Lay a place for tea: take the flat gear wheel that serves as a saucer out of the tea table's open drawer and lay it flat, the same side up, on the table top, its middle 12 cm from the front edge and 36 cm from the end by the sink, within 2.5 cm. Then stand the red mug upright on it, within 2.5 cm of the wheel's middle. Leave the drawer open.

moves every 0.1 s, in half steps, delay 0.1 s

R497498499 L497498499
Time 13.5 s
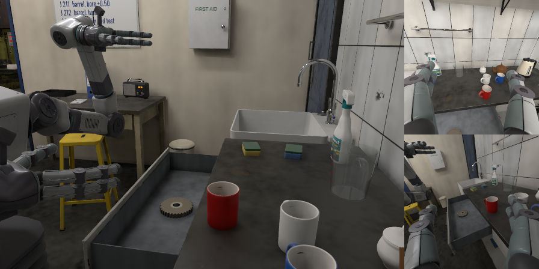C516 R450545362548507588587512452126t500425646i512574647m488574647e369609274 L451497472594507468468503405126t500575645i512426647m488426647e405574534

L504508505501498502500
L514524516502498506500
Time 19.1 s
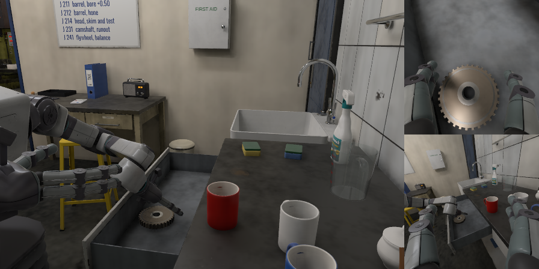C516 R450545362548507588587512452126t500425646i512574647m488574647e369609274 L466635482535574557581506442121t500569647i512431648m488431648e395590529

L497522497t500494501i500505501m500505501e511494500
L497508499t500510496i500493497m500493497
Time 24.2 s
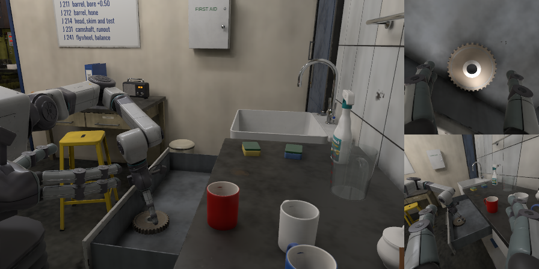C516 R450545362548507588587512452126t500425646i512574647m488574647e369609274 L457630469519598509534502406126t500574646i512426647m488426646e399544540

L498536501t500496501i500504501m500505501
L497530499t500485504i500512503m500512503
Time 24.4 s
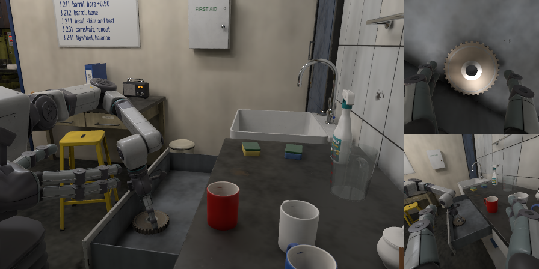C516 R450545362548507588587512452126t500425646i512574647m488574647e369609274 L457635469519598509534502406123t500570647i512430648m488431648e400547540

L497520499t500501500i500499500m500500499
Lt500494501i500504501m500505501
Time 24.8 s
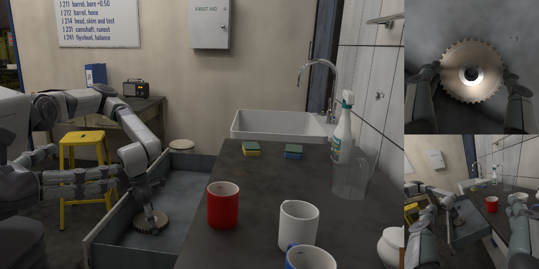C516 R450545362548507588587512452126t500425646i512574647m488574647e369609274 L457640469519598509534502406114t500566648i512433649m488435648e400551540

Lt500482501i500514502m500514502
Lt500467500i500524502m500526502
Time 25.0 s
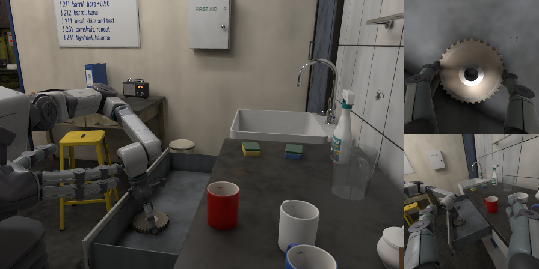C516 R450545362548507588587512452126t500425646i512574647m488574647e369609274 L457640469519598509534501406105t500561648i512438650m488438649e400551540

Lt500466500i500525502m500527502
L498496501t500465498i500527500m500529500
L498482501m500530500
L498464501
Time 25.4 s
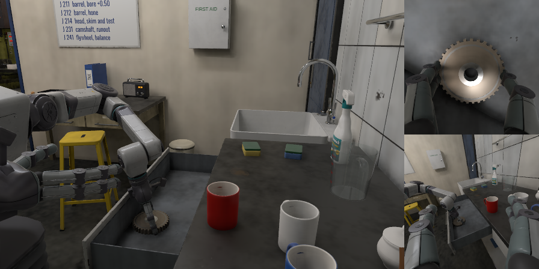C516 R450545362548507588587512452126t500425646i512574647m488574647e369609274 L457640469519598509534502406104t500560648i512439649m488439649e400551540

L497444499t500465498
L495430498
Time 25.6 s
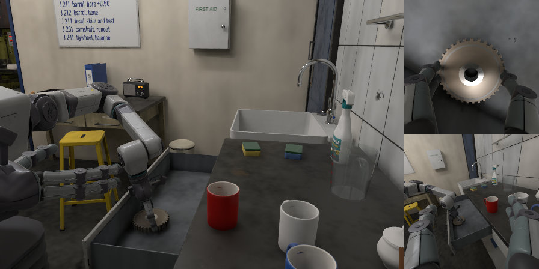C516 R451545362548507588587512452126t500425646i512574647m488574647e369609274 L457637469519598509534502406104t500560648i512439649m488439648e400549540

L497430499
L497440499
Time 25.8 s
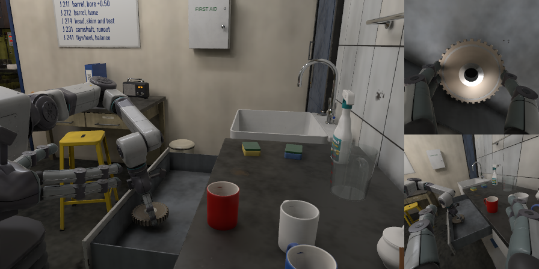C516 R450545362548507588587512452126t500425646i512574647m488574647e369609274 L457630469519598509534502406104t500560647i512439648m488439648e399543540

L500460500
hold
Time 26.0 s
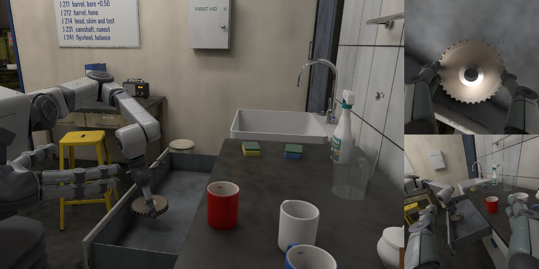C516 R450545362548507588587512452126t500425646i512574647m488574647e369609274 L457624469519598509534502406104t500560647i512439648m488439648e398538540

hold
hold
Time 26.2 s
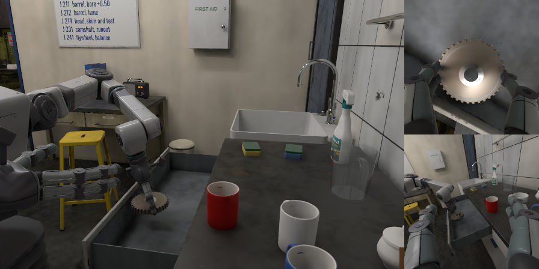C516 R450545362548507588587512452126t500425646i512574647m488574647e369609274 L457622469519598509534502406104t500560647i512439648m488439648e398537540

hold
hold
L503468503
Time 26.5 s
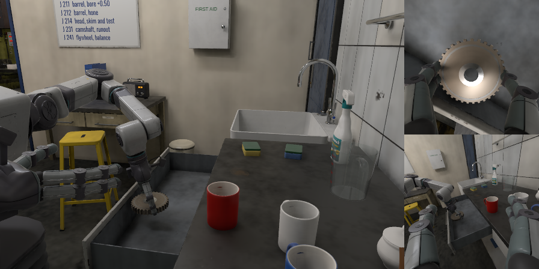C516 R450545362548507588587512452126t500425646i512574647m488574647e369609274 L457622469519598509534502406104t500560647i512439648m488439648e398537540

L515444507
L533432514500502500500
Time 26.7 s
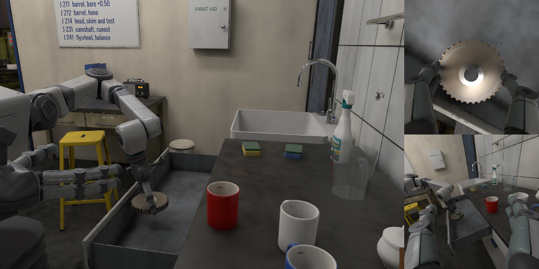C516 R450545362548507588587512452126t500425646i512574647m488574647e369609274 L457620469519598509534502406104t500560647i512439648m488439648e397535540

L549432523
L563436528500504500500
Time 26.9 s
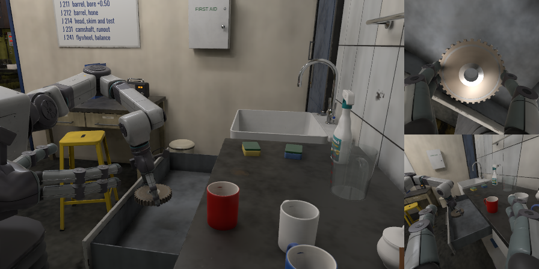C516 R450545362548507588587512452126t500425646i512574647m488574647e369609274 L461613471519598509534502406104t500560647i512439648m488439648e396533540

L574440533500508500500
L581444536500510500500
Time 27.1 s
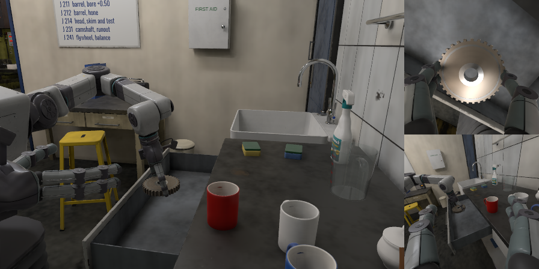C516 R450545362548507588587512452126t500425646i512574647m488574647e369609274 L468607474519598508532502405104t500560647i512439648m488439648e397535540

L582450538502510499500e546644487
L584458538502512499500e556626473
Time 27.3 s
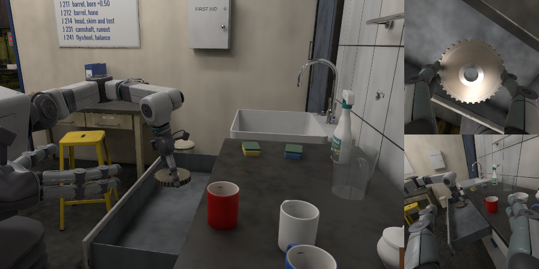C516 R450545362548507588587512452126t500425646i512574647m488574647e369609274 L478601477519598507529501404104t500560647i512439648m488439648e400545540

L584462533501512497500t500464499m500528501e562590465
L589468534501512497500
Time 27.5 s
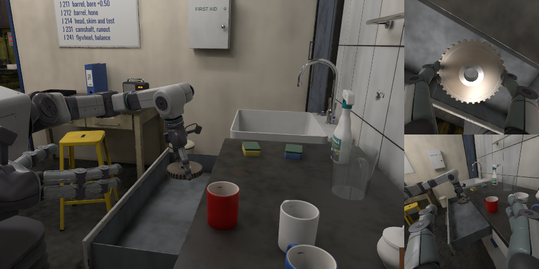C516 R451545362548507588587512452126t500425646i512574647m488574647e369609274 L487597482519598506524501403104t500560647i512439648m488439648e405559538

L591474535502512499500
L591482533502512499500
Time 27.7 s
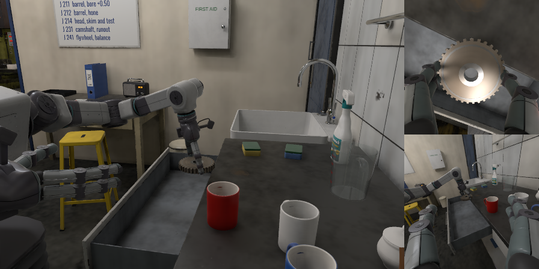C516 R450545362548507588587512452126t500425646i512574647m488574647e369609274 L498594486520598505520501402104t500560647i512439648m488439648e412566533

L595488534501512497500
L593494532501510497500
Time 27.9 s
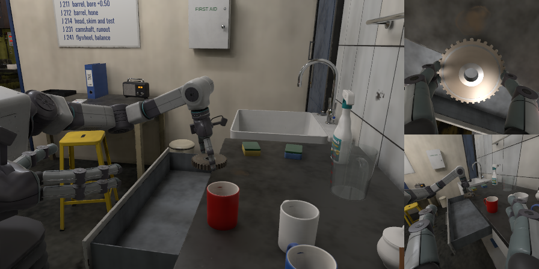C516 R450545362548507588587512452126t500425646i512574647m488574647e369609274 L508593490519598504515501401104t500560647i512439648m488439648e419569529

L590500531503508497500
L587508530503506497500
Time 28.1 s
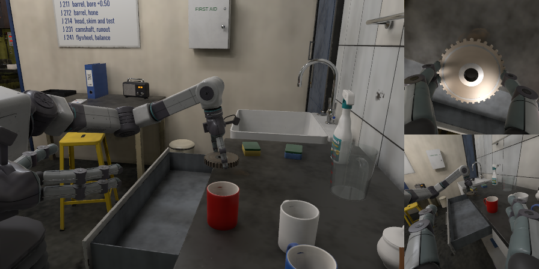C516 R451545362548507588587512452126t500425646i512574647m488574647e369609274 L519593493519598503511501401104t500560647i512439648m488439648e426570524

L573514525
L556518520
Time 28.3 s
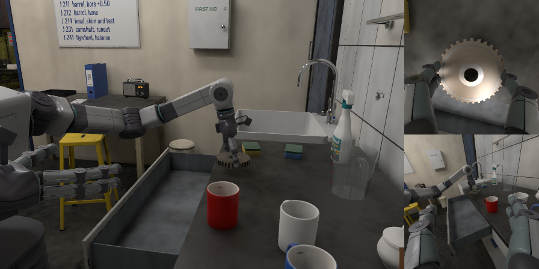C516 R451545362548507588587512452126t500425646i512574647m488574647e369609274 L529595496519598503508501400104t500560647i512439648m488439648e432570519

L539522514501500497500
L522522509
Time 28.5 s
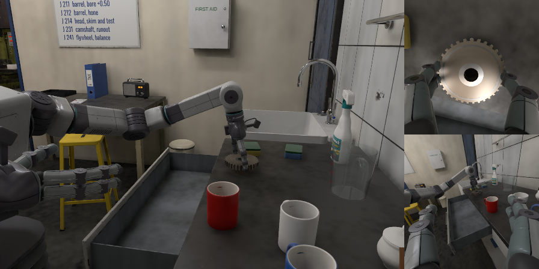C516 R451545362548507588587512452126t500425646i512574647m488574647e369609274 L535598499519598503508501400104t500560647i512439648m488439648e436570516

L510520503t500474501i500520502m500521501
L500508500t500491501i500507501m500507501
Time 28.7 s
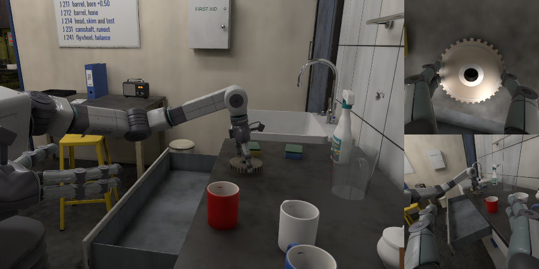C516 R450545362548507588587512452126t500425646i512574647m488574647e369609274 L539601500520598503508501400104t500560647i512439648m488439648e437570514

Lt500501500i500499500m500499500
Lt500501500i500499500
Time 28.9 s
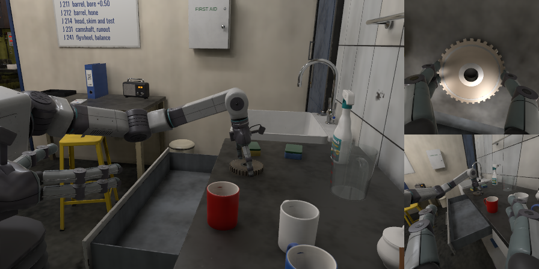C516 R450545362548507588587512452126t500425646i512574647m488574647e369609274 L539603500520598503508502400105t500560647i512439648m488439648e437571514

Lt500501500i500498500m500499500
Lt500501500i500498500m500498500
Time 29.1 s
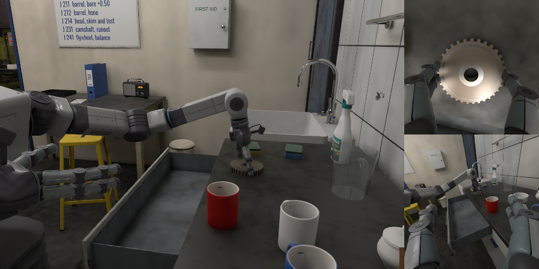C516 R450545362548507588587512452126t500425646i512574647m488574647e369609274 L539603500520598503508502400108t500562647i512437648m488437648e437571514

Lt500503500i500496501m500496501
Lt500503501i500498501
Lt500505500i500499500m500498500
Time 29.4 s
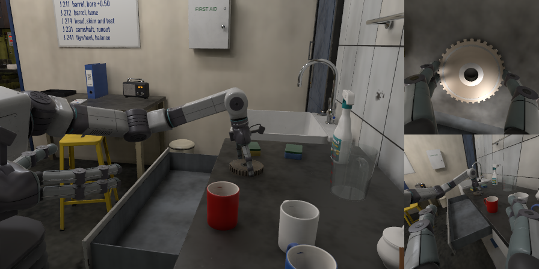C516 R450545362548507588587512452126t500425646i512574647m488574647e369609274 L539602500521598503508502400114t500565647i512433649m488434648e437571514

Lt500504499i500500499m500500499
Li500499498
Lm500499499
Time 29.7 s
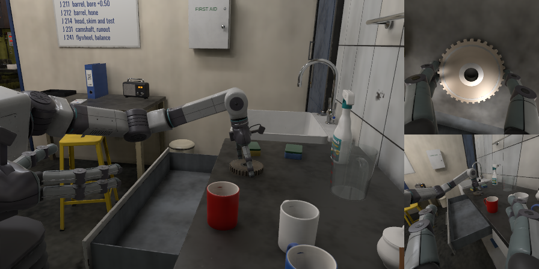C516 R450545362548507588587512452126t500425646i512574647m488574647e369609274 L539603500520598503508502400118t500568647i512434648m488433648e437571514

Lt500501499i500498499m500498499
hold
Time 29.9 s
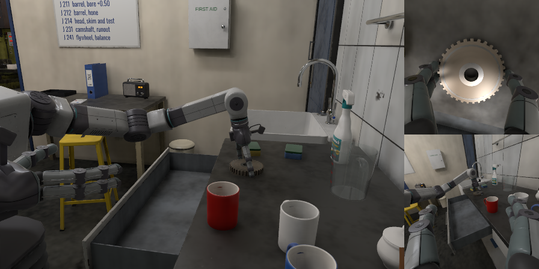C516 R450545362548507588587512452126t500425646i512574647m488574647e369609274 L539603500520598503508502400120t500569646i512432647m488432647e437571514

hold
L494476494t500506500i500494500m500494500
L490456484
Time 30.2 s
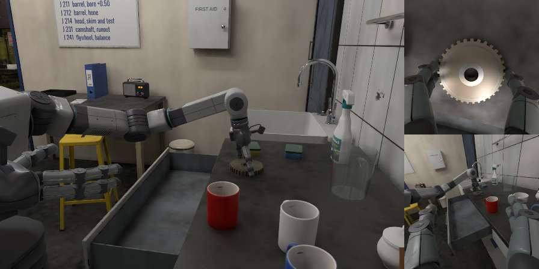C516 R450545362548507588587512452126t500425646i512574647m488574647e369609274 L539602500520598503508502400122t500570645i512431647m488431647e437571514

L481444464499504496500t500504500e505498496
L471444444498510494500
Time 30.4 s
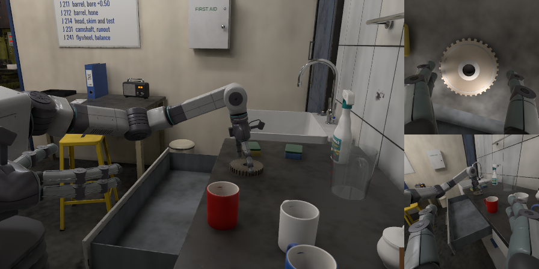C516 R450545362548507588587512452126t500425646i512574647m488574647e369609274 L538597497521598503508501400126t500575646i512426647m488426647e438569514

L463450433497520491500
L461454427493528486500
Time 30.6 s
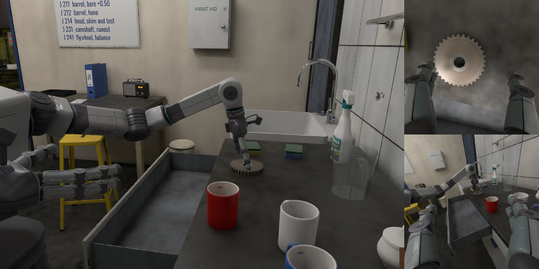C516 R450545362548507588587512452126t500425646i512574647m488574647e369609274 L534591491524597501503500400126t500575646i512426647m488426647e437570515

L461466427492530484500
L465470432492530484500
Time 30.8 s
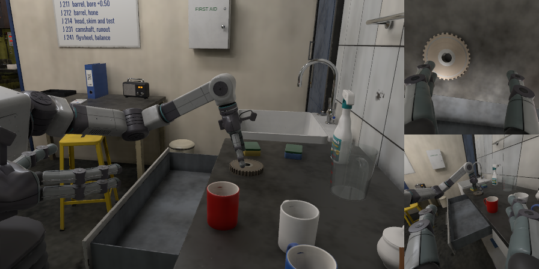C516 R450545362548507588587512452126t500425646i512574647m488574647e369609274 L530587483530595495491498400126t500575645i512426647m488426647e434571517

L465474434492532484500
L466474436492532484500e485518505
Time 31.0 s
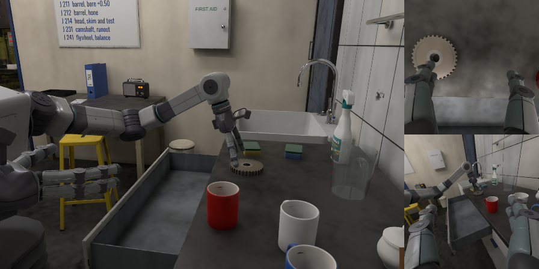C516 R450545362548507588587512452126t500425646i512574647m488574647e369609274 L527584475535593489480496402126t500575646i512426647m488426647e432572519

L468476435492532484500
L469476437492532484500
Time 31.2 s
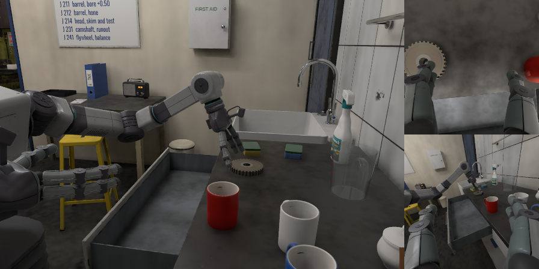C516 R450545362548507588587512452126t500425646i512574647m488574647e369609274 L523582468539590482467495406126t500575646i512426647m488426647e430573520

L469478439490530484500
L470480434490532484500t500497500i500503500m500503500
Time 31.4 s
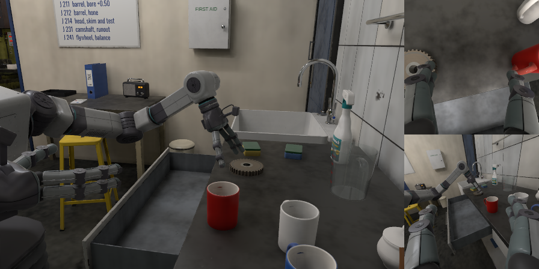C516 R450545362548507588587512452126t500425646i512574647m488574647e369609274 L520579461542587475456495410126t500575646i512426647m488426647e428575521

L469480432492532484500t500491500i500508500m500509500
L468480431491532482500t500488500i500511500m500511500
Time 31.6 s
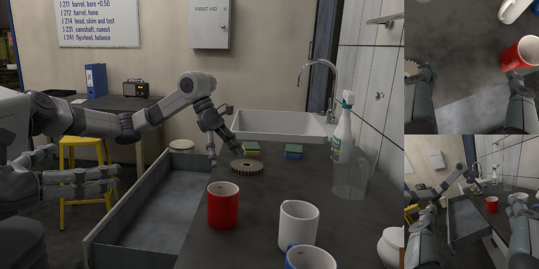C516 R450545362548507588587512452126t500425646i512574647m488574647e369609274 L517577454543584467445495416126t500573646i512428647m488428647e427576521

L467478427491532482500t500490499i500510499m500510499e503524486
L467480421492530484500t500494502i500504501m500504501e509528478
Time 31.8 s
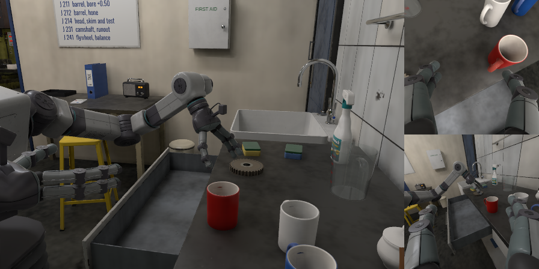C516 R450545362548507588587512452126t500425646i512574647m488574647e369609274 L513575446545579459435497424112t500565646i512436647m488436647e426578521

L467486416493526488500t500504500i500499500m500500499e516524473
L473490420496518489500t500501500i500501500m500501500e521520471
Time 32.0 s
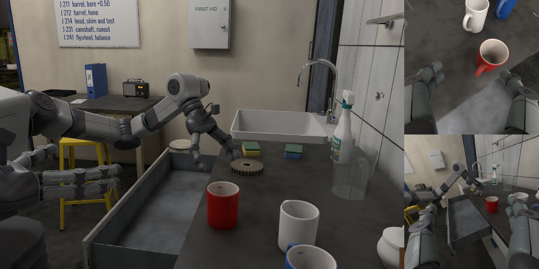C516 R450545362548507588587512452126t500425646i512574647m488574647e369609274 L510573437544576452427498431107t500562647i512438647m488439647e427581519

L482504432498510494500t500499499i500502499
L492512450t500495500i500502500m500504500
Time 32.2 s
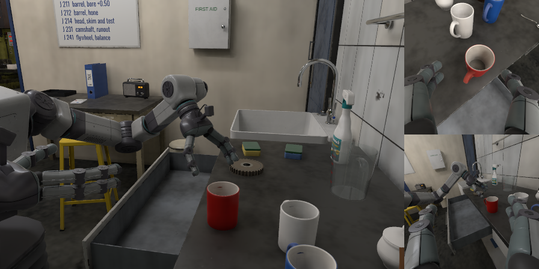C516 R450545362548507588587512452126t500425646i512574647m488574647e369609274 L507573428544574448423501436108t500564646i512439647m488439647e429583516

L497508474t500481501i500512501m500515501
Lt500497500i500502500m500502500
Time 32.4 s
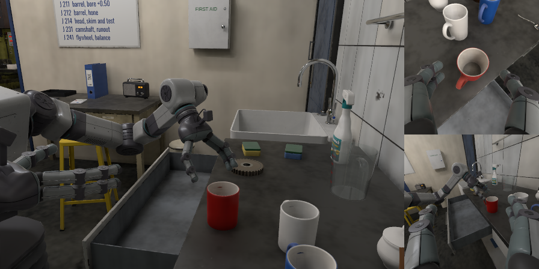C516 R450545362548507588587512452126t500425646i512574647m488574647e369609274 L507575423543574448423500436103t500561646i512440647m488442647e431584513

Lt500504499i500498499m500496499
Lm500492499
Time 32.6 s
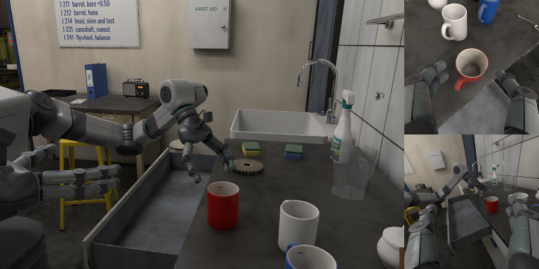C516 R450545362548507588587512452126t500425646i512574647m488574647e369609274 L507575423543574448423500436092t500554647i512445648m488446647e431584513

L499500498t500502499i500501499m500502499
L505518490t500494500i500504500
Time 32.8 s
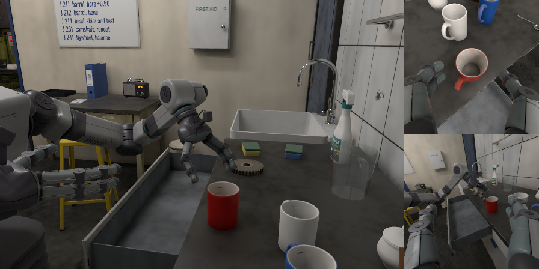C516 R450545362548507588587512452126t500425646i512574647m488574647e369609274 L507575423543574448423500436102t500560646i512441647m488441647e431584513

L513538483i500505500m500505500
L516548479t500495500i500502500
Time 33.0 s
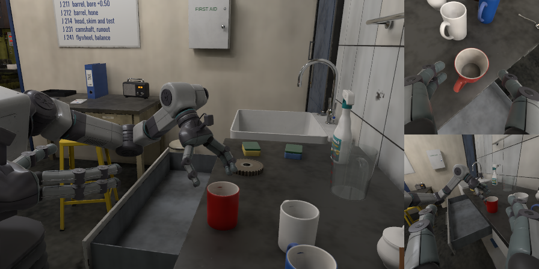C516 R450545362548507588587512452126t500425646i512574647m488574647e369609274 L508578421543574448423500436095t500557646i512444647m488445646e431585513

L517550477499500498500t500489500i500508501m500508501
L514540480t500499500i500502500m500501500
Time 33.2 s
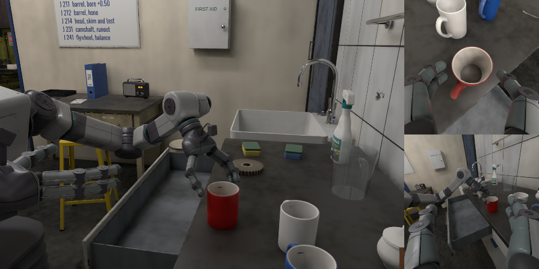C516 R450545362548507588587512452126t500425646i512574647m488574647e369609274 L510584419543574448423500436090t500554646i512446647m488447646e431587511

L510530486t500496500i500507500m500506500
L504516492t500504500i500498500m500497500
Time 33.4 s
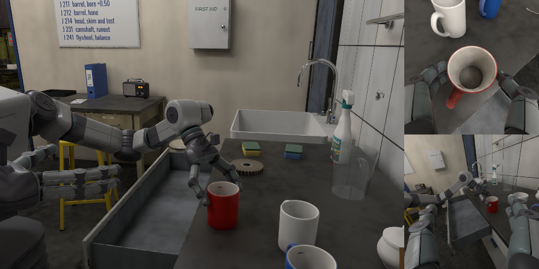C516 R450545362548507588587512452126t500425646i512574647m488574647e369609274 L512589417543573448423500436084t500550646i512449647m488450647e431589510

hold
hold
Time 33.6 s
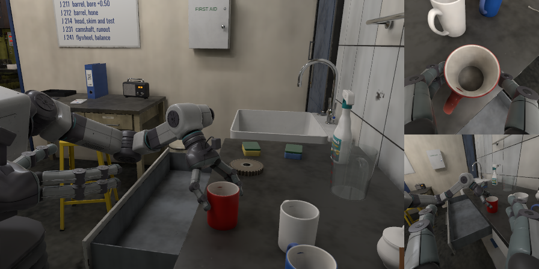C516 R450545362548507588587512452126t500425646i512574647m488574647e369609274 L512590416544573448423500436084t500551646i512450647m488450647e430590509

Lt500497500i500502500m500503500
Lt500491500i500509500m500509500
Lt500488500i500511500m500511500
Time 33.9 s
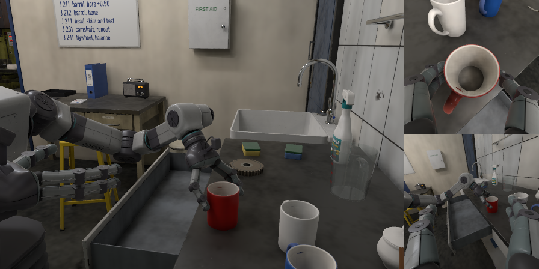C516 R450545362548507588587512452126t500425646i512574647m488574647e369609274 L512590416544573448423500436087t500552646i512448647m488448647e430590509

Li500511500m500511500
Lt500505500i500499500m500500499
